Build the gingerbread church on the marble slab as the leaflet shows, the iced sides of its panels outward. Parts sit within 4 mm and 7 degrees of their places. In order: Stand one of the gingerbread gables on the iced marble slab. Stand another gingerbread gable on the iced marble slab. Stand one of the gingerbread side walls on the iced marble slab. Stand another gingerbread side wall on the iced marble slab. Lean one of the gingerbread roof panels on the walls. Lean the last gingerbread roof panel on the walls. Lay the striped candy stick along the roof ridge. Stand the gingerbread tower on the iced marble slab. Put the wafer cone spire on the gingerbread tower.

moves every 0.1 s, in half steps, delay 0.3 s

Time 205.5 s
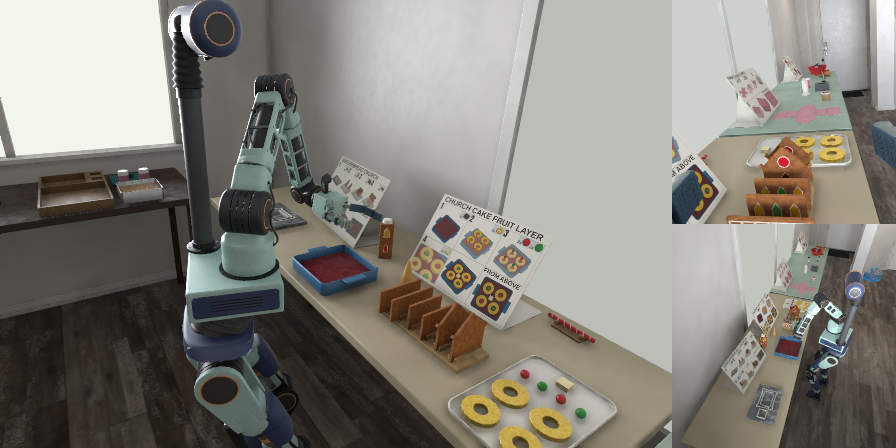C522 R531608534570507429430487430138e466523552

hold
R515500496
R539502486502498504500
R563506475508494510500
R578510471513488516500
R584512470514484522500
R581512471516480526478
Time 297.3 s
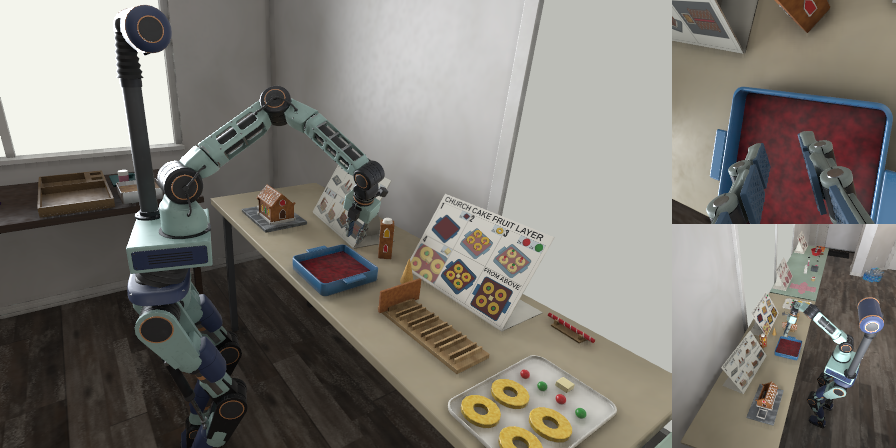C522 R530636572496588548579532448030e464536577

R555506409483524486500
R556506407483524486500e518518488
R556506407483524486500e520522489
R555508409483522486500e520522485
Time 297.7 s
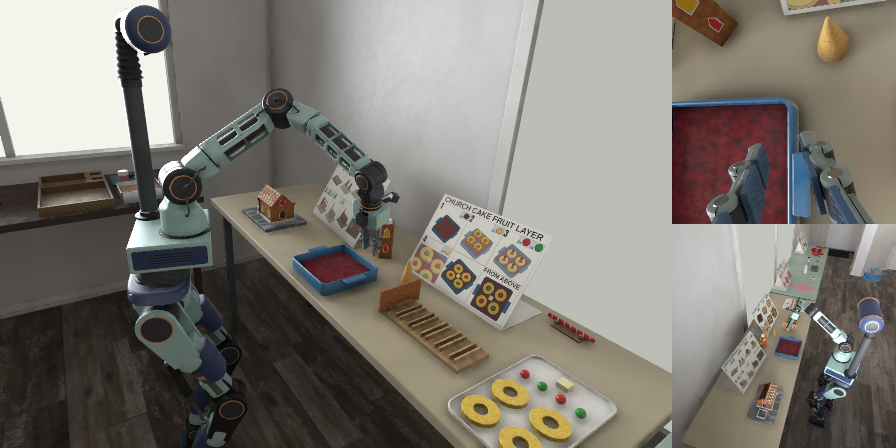C522 R542637552513592536570517431030e468537572

R552510417486520488500e520524482
R541512436489516492500
R529514459492510494500
R515510482
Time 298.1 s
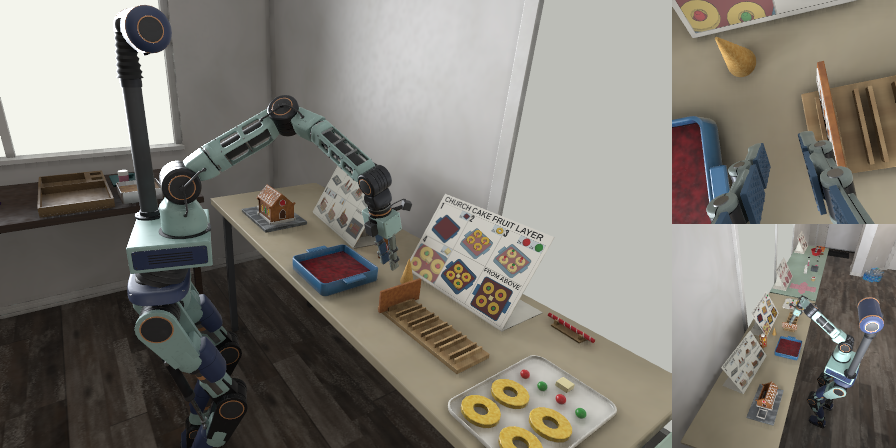C522 R554639532526594523559503419030e473543568

hold
R500500500
hold
R502502501
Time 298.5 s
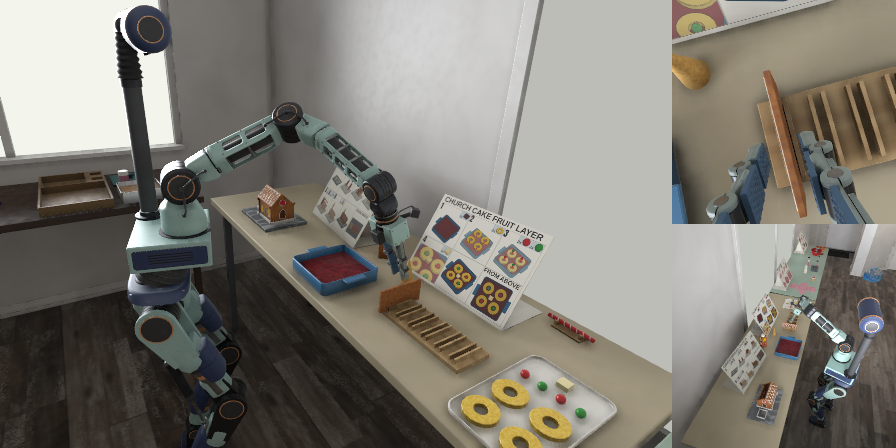C522 R559641527530594518555499417030e475546567

R504518505
R507534510
R510544510
R510542507501500498490
R509538504
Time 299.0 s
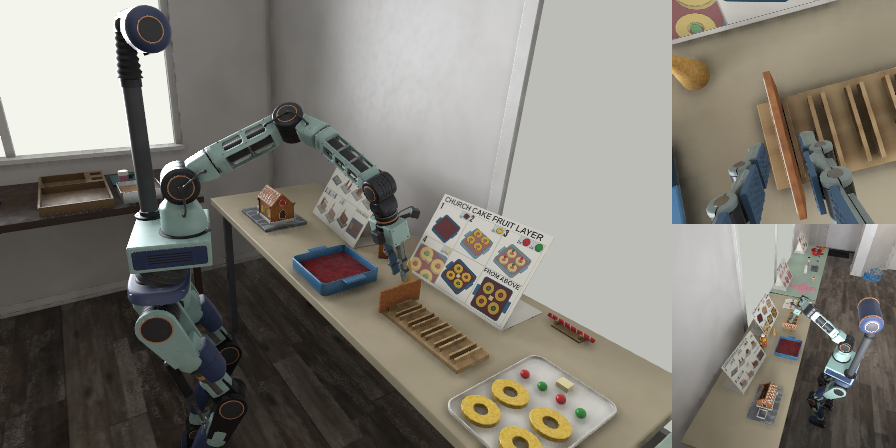C522 R559643527530594518555499417030e476547567

R508528503
R503516502
hold
hold
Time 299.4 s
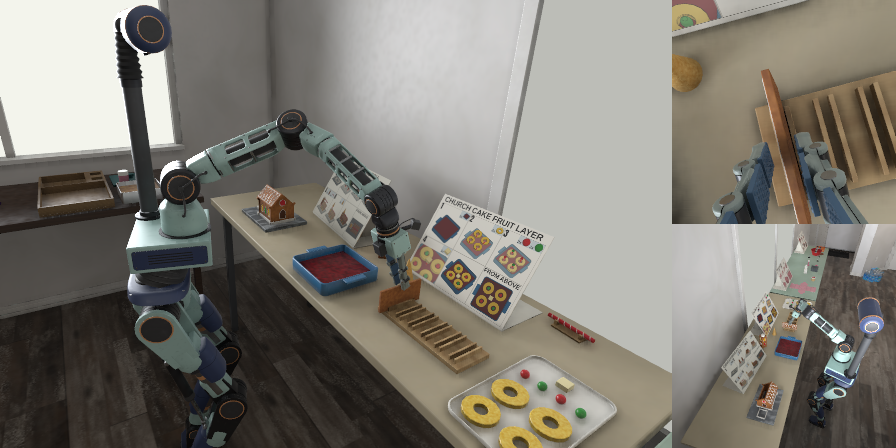C522 R561652529530594519555499417020e478552566

R499498502500500500480
hold
R500500500
hold
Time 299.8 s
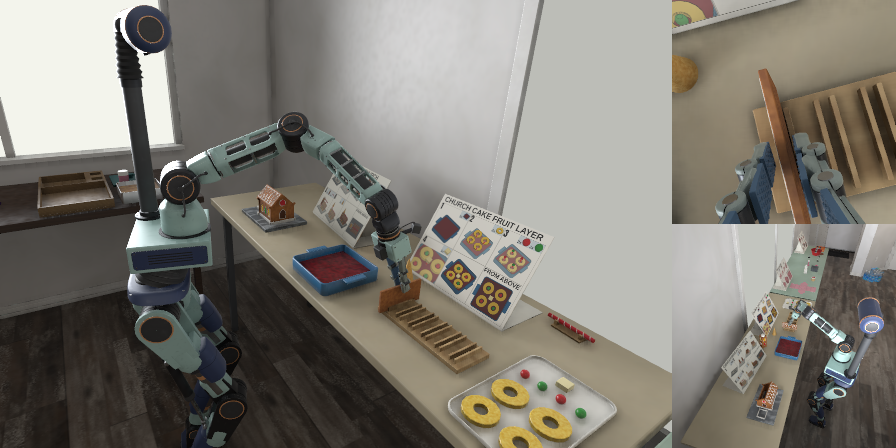C522 R561653529530594519555499417019e478552566

hold
hold
hold
hold
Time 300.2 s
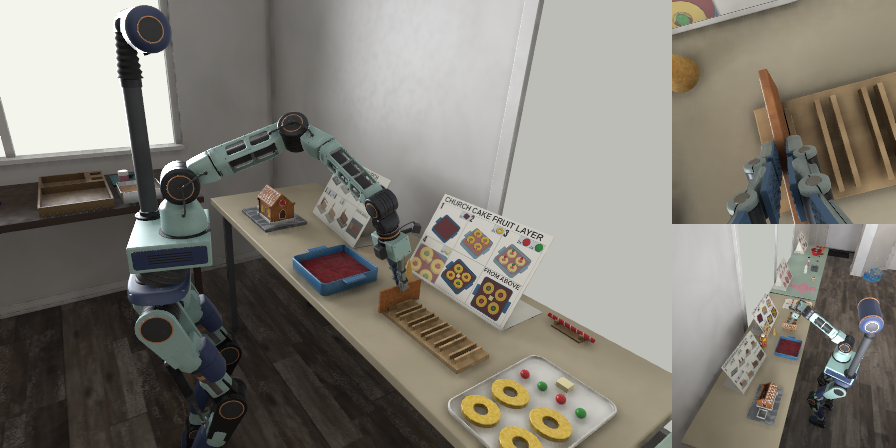C522 R561653529530594519555499417007e478552566

R500478500
R499454504
R488444531
R476448562
R467456582501502498500e452456561
R464460589505506496500e443454563
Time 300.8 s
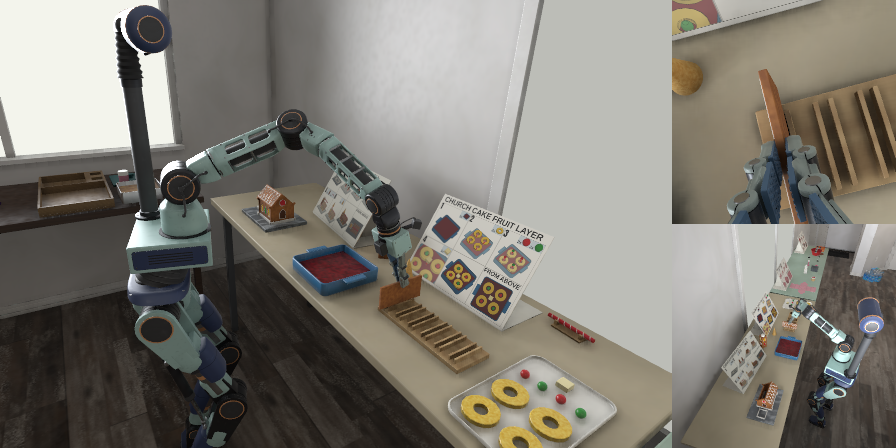C522 R561647530530593519555499416007e475547568

R463464594511512491500e435446554
R462464596515516486500e426442546
R462466596517520483500e421440539
R462470596518522481500e415444533
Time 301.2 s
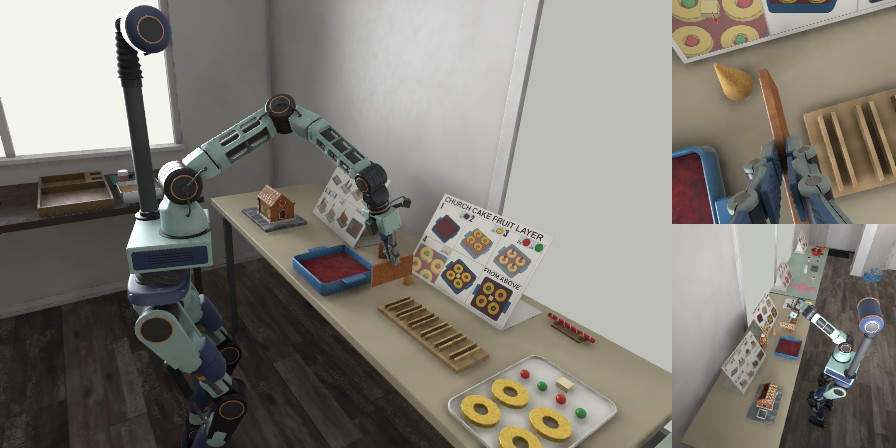C522 R554637548534592520552499415007e462536581

R460472594518524481500e412448528
R459472593517524483500e411454525
R459472596515524482500e408460526
R459476596513526482500e405474533
